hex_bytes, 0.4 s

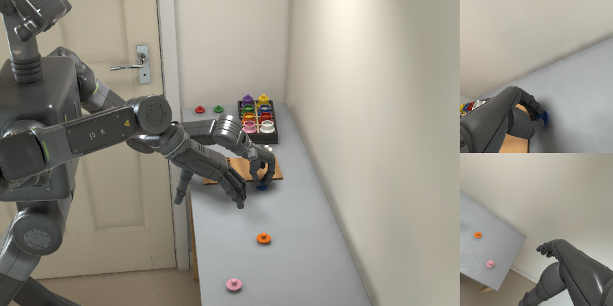R -46 692 938, 0 100 0, 100 0 7, 96, tips 15 -12 123, 21 106 124, 4 106 125, -13 107 122, -28 104 102. L 86 1005 1440, 0 100 0, -87 0 -49, 5, tips 15 -37 124, 24 -58 126, 6 -56 125, -10 -40 60, -21 -40 55. Base. Camera 1030, 0 53 85, 100 1 0

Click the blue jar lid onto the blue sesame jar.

8008008008008008000008008008008008008008008008008008008008008008007FF7F96E6800800800FFF7F67EB7F780680D7F680280C7F58017F57EA7F87EE7DE800800800
